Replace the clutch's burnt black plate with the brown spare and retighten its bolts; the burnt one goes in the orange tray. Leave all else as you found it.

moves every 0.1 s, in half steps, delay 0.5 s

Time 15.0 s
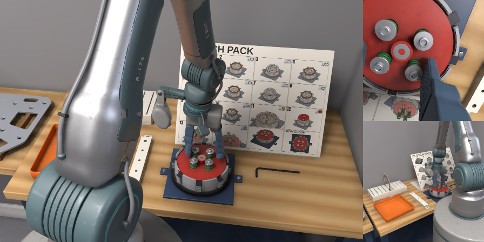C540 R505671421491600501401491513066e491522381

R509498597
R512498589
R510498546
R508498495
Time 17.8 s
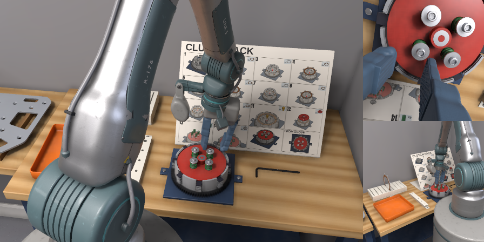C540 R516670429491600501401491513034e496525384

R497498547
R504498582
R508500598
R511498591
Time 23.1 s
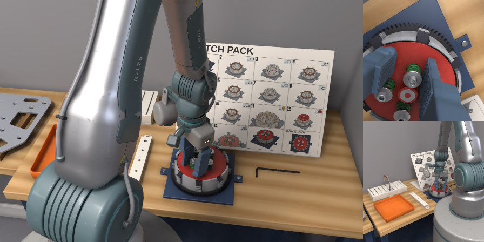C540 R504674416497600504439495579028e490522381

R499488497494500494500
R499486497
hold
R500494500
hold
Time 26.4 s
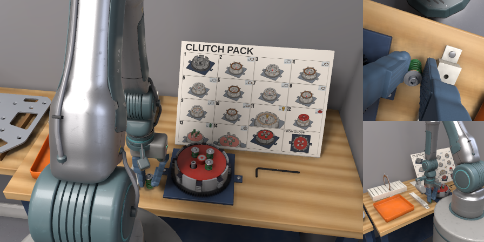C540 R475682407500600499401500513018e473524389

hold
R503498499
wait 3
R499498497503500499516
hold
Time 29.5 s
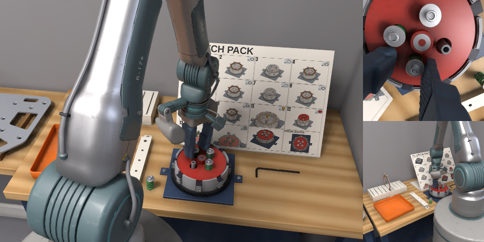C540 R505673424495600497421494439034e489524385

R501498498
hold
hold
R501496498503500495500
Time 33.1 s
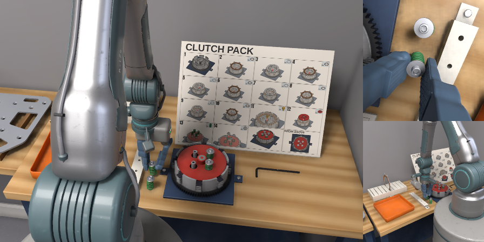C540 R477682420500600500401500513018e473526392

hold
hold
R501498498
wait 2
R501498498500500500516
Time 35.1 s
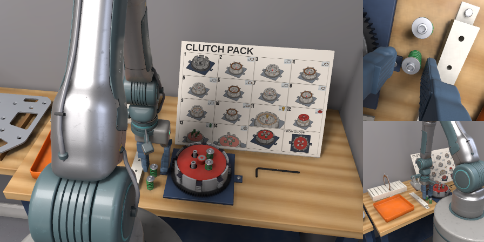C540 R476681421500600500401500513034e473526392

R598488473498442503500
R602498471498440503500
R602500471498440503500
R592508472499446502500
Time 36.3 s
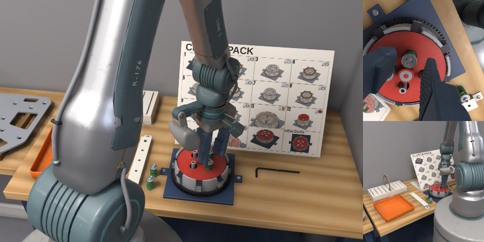C540 R514666410495600498420494441034e492519373

R500500500
hold
hold
hold
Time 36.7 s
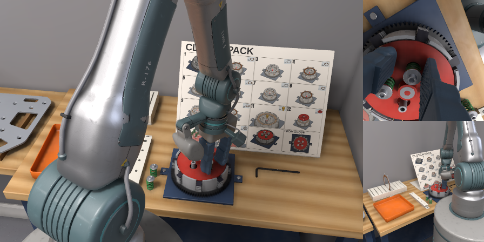C540 R515673411496600497421495439034e496523379

hold
hold
hold
R500496500503500495500
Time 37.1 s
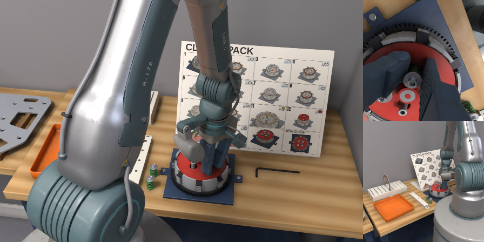C540 R516674410496600497421494439018e497523379

R498492499508500491500
R498488499
R498486499
hold
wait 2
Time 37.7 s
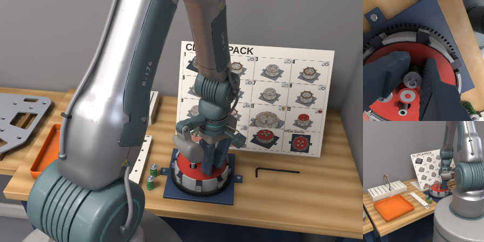C540 R516674411498600498421497439018e496523379

hold
hold
R497498498
hold
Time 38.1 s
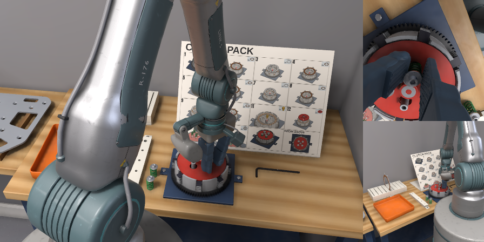C540 R516672411500600500421500439018e495521377

hold
R497462498
R493432500500502500500
R471432508501514498500
R447456522500530500500
R424482536500546500500
R410498541499554502500
R402506541499556502500
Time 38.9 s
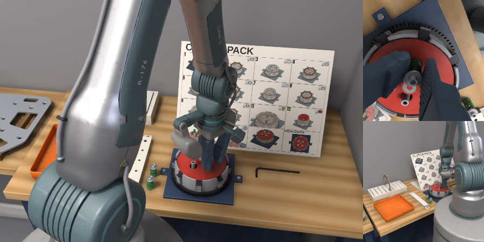C540 R515667411500600500420500439018e493520375

R405506541502558501500
R408516540502558501500
R417532536501556503500
R443558524501536503500
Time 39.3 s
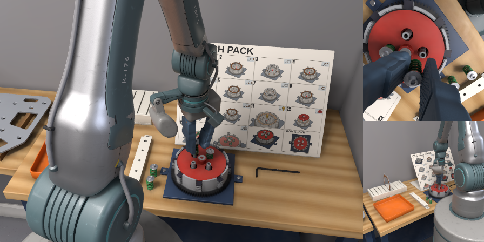C540 R503660416501600500408501461018e484515370

R472578511
R489578503
R498562499
R499540497
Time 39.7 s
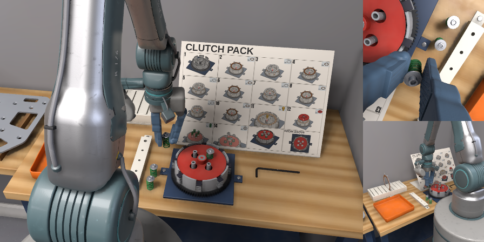C540 R484663425501600499400501502018e475516376

R500522496
R499508497
R501502498
R501498498
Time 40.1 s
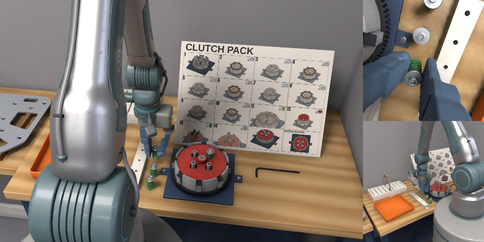C540 R478678428500600499401501513018e473525391

hold
hold
hold
R501498498
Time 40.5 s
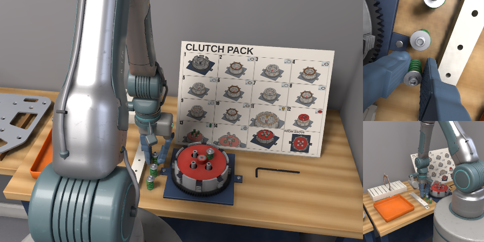C540 R478683428500600500401500513018e474529396

hold
R502498497
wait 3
R501498498500500500516
hold
hold
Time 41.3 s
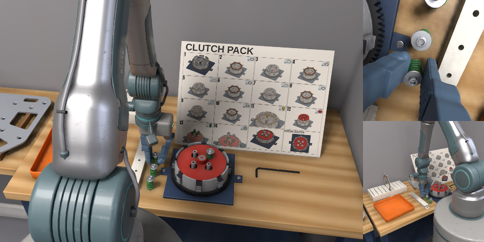C540 R478683428500600500401500513018e474529396

hold
R498496499
R494494499
R494480499
R497456498
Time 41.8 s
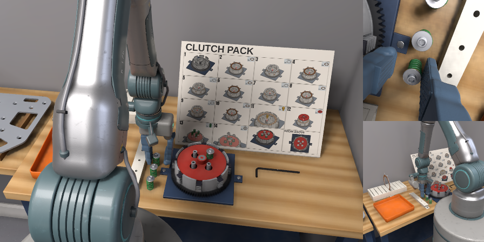C540 R478683428500600500401500513034e474529396

R501430498
R508412498
R530418497502514501500
R562442498501538503500
R589468496501554503500
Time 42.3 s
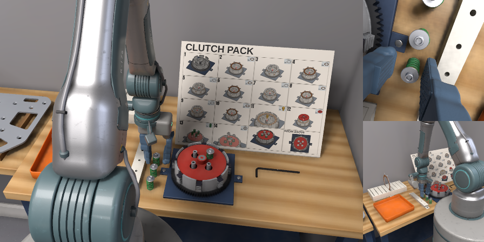C540 R477682428500600500401500513034e473528395

R603488497501560503500
R604496495502560504500
R604500495502560501500
R595508494502554501500
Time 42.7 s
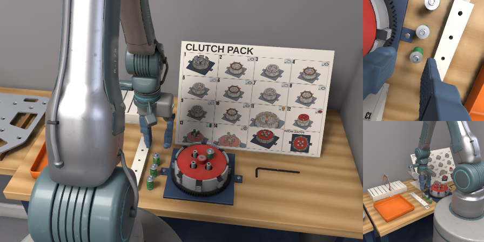C540 R480666428500600501401500516034e473519381

R579522497502546501500
R553538497500530500500
R523550497501514498500
R504546498
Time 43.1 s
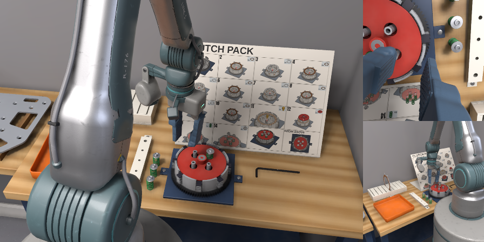C540 R500662428497600502416496554034e483518377

R500528493
R501512491
R501506494
R501508494498500499481
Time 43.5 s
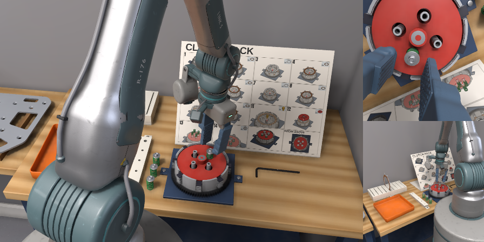C540 R516666427496600504438494578034e493522379

hold
hold
hold
hold
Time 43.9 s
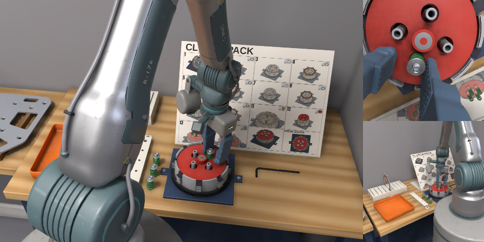C540 R517673427497600505440494579034e496525383

hold
R499498495495498497500
R498494496491498495500
R499490497493500496500
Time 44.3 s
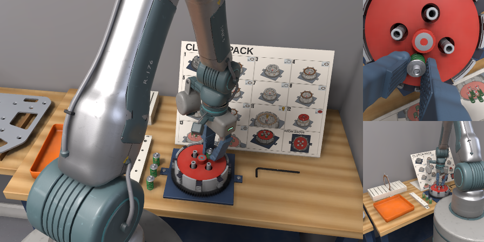C540 R517674427497600504440495580018e496526384

R499486497
hold
hold
hold
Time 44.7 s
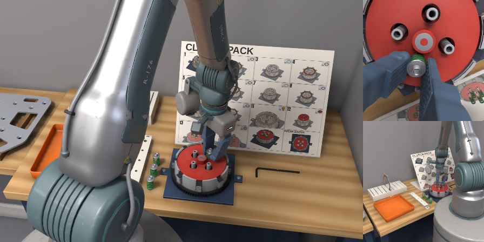C540 R517674427499600502439498579018e496526384

hold
hold
R498496499
R497496501
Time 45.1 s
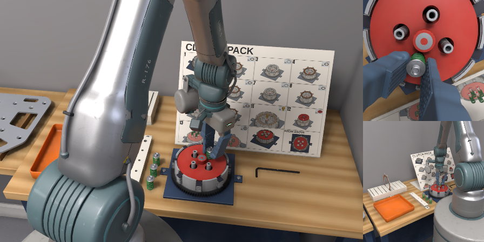C540 R517672426500600500439500580018e494525384

hold
R498498499
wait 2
R497464498
R493432500500496500500
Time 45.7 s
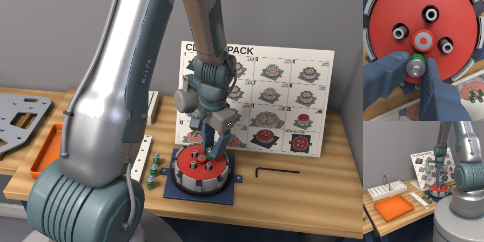C540 R517672426500600500439500580018e494525384

R471432508500484500500
R446456519500468500500
R423482531500456500500
R411498535500446500500
R404506535499442502500
R404508535499442502500
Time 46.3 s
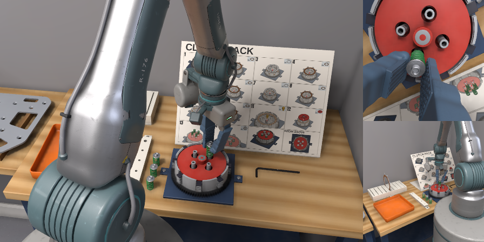C540 R517665427500600500439500579018e491522380

R408518533501442503500
R419534530501444503500
R445558521501464503500
R472578511
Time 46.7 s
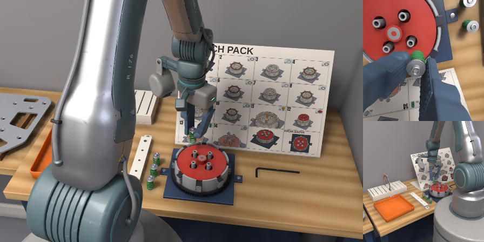C540 R502660433501600500418501557018e483519379

R491578499
R498562496
R500538496
R502522497
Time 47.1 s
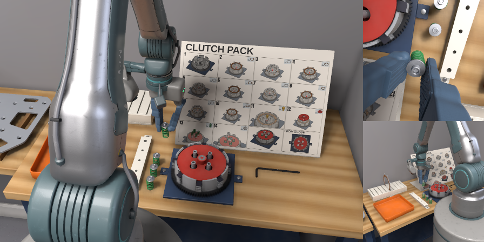C540 R483664440501600499402501518018e474522386

R502508497
hold
hold
hold
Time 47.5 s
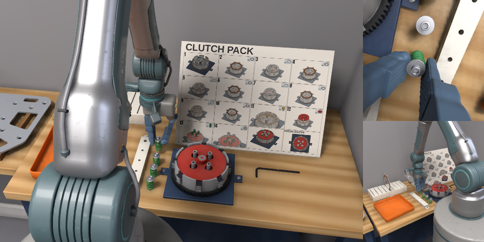C540 R480680442500600499401500513018e474531398

hold
R502500497
hold
hold
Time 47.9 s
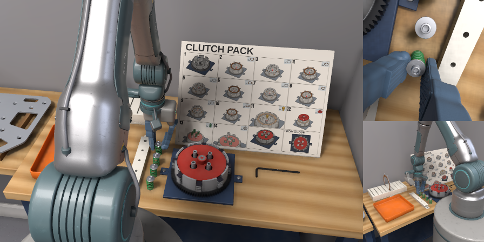C540 R480683442500600500401500513018e474533400

hold
R500498496500500500516
hold
hold
R501498498
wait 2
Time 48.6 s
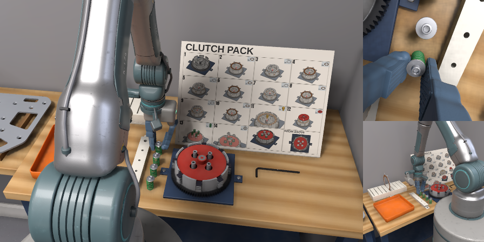C540 R480683442500600500401500513018e474533400

R498496499
R494494499
R494478499
R497452498
R503424495501498498497
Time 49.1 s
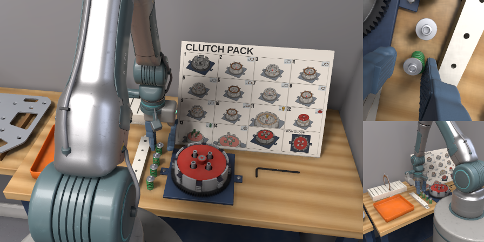C540 R480683441500600500401500513034e474533400

R512406488499496497500
R523420477487480490500
R539454467469456479500
R550484460456440469500
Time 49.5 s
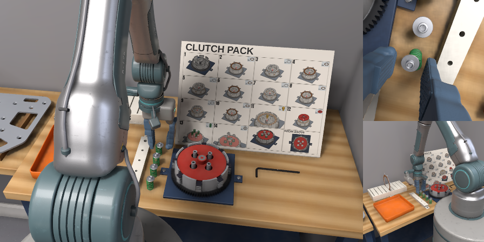C540 R479680442500600500401500513034e474532399

R557500455453434462500
R562502451455432463500
R565502451455430463500
R565502451453430462500
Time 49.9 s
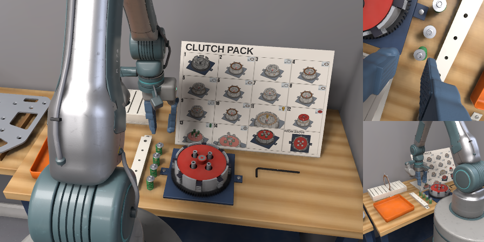C540 R482664438505600495400505503031e472522387

R564502452453432462500
R564502457455432463500
R564502457455432463500
R556502461458438465500
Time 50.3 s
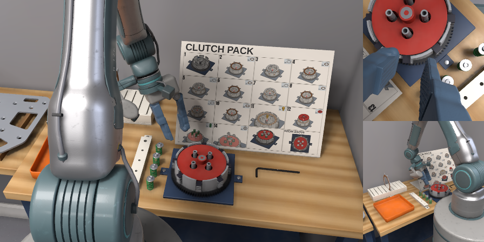C540 R494663429537589474415521452031e468526393

R544502470465448472500
R529500480476464481500
hold
hold
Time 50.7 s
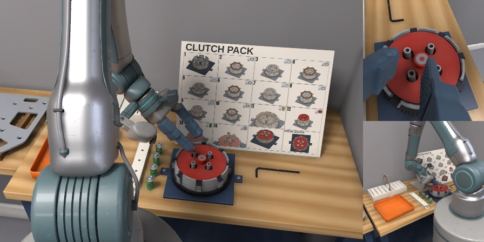C540 R507664420571566475454516412031e463532400

hold
R501504498
R501510498500498500500
R501518498
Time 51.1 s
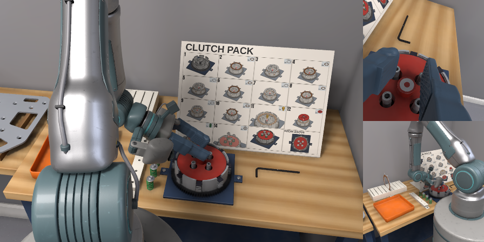C540 R515664415587548488487500401031e460540407

R502524497
R503520499
R502510501
R500502500500500500500
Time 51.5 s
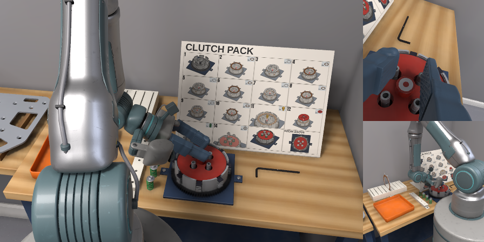C540 R515665415587547488487500401031e459541408

hold
hold
R501498498500500500469
hold
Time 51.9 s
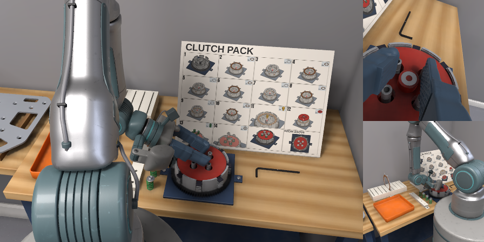C540 R516670415587547489488500401031e459545411

hold
hold
hold
hold
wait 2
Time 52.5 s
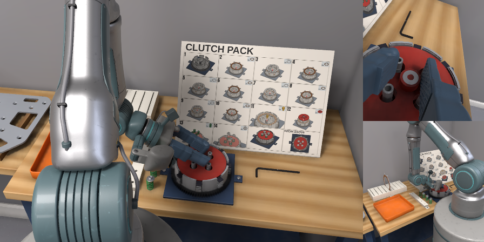C540 R515670416588547489488500401031e459545412

R501476498
R501456498
R500444496
R506446494
R529450492
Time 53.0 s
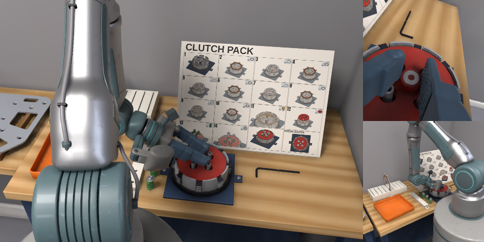C540 R515670416588547489487500401024e459546412

R558458486
R587476480
R603494476
R613504472
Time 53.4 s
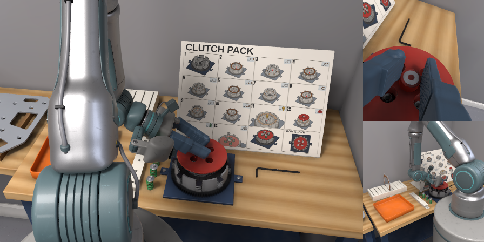C540 R515661416587547489488500401024e460539406

R613504472
R613504472
R610506473
R609514475
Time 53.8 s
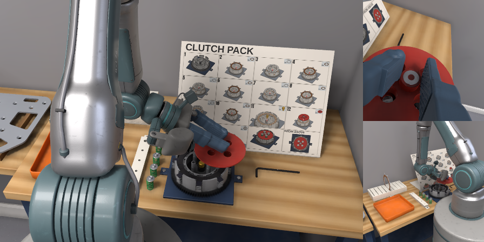C540 R529655413587547489487500401024e468532400

R601526477
R574550482
R544570489
R516576496
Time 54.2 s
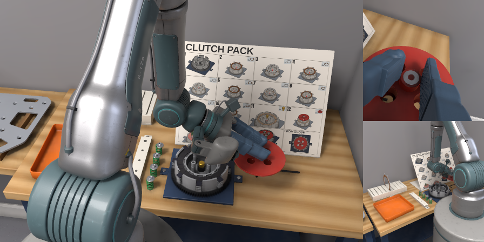C540 R553656407587547489487499401024e487533397

R501568498502500501500
R497548498
R497528498500500500510
hold
